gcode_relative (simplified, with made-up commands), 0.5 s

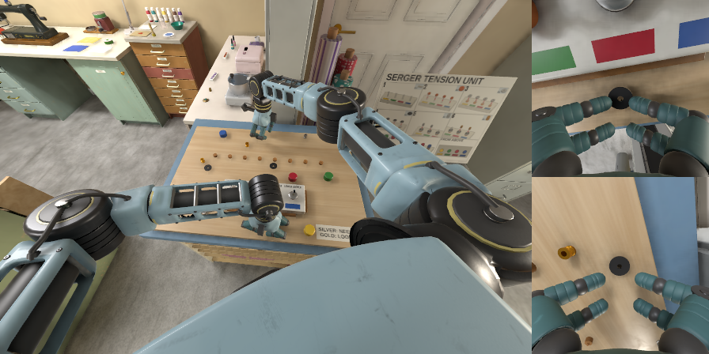R 629 -278 34, 0 0 -100, 62 -79 0, 31, tips 19 -24 109, 19 24 110, -19 24 109, -19 -23 109. L 274 -110 18, 1 0 -100, -67 -74 -1, 18, tips 19 17 108, 19 -17 108, -19 -14 107, -19 15 107. Base. Head -27 56. Camera 118 -34 562, 50 -25 -83, -45 -89 0

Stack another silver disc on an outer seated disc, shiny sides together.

T1 G91 G1 X0.0 Y0.0 Z0.0 A0.0 B0.0 C0.0 S31.1
T2 G91 G1 X79.1 Y32.6 Z51.4 A0.0 B0.3 C-11.2 S2.6
T2 M100 (thumb) 0.0 -3.8 -1.4
T2 M100 (index) 0.0 5.5 -2.2
T2 M100 (middle) 0.0 5.0 -1.5
T2 M100 (ring) 0.0 -3.6 -1.0
